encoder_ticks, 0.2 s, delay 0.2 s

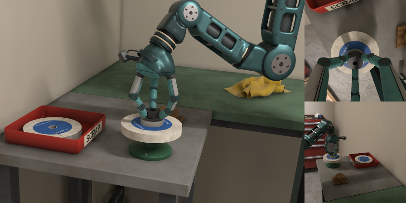R joints -14 -5 126 13 -83 163, 381 98 109, 0 0 -100, -84 -55 0, 33, tips 0 -25 151, 21 12 151, -22 13 151. Torso joints 791. Base. Camera 365 1029 434, 2 -95 -31, -100 -4 6
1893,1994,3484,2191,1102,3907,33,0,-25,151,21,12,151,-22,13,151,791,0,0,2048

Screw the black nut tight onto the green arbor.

1921,2007,3474,2268,1067,3803,19,0,1,138,-8,-5,131,8,-6,131,791,0,0,2048
